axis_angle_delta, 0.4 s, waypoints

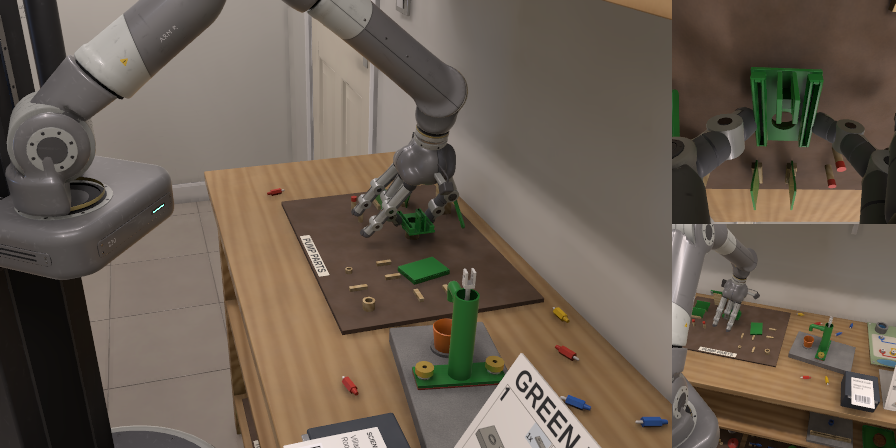R 525 417 60, -17 20 -97, -81 -58 3, 44, tips 0 -35 175, 30 105 172, 0 33 177, -30 106 171. Camera 818 -793 675, -31 83 -46, 94 35 0

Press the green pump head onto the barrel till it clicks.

position: 0.5 -1.1 1.8; rotation: 0.47 -0.88 0.02 1.6; gripper: 2.9; thumb: 0.0 2.8 -0.9; index: 0.0 0.4 -0.3; middle: 0.0 -4.3 -1.8; ring: 0.0 -0.4 0.2
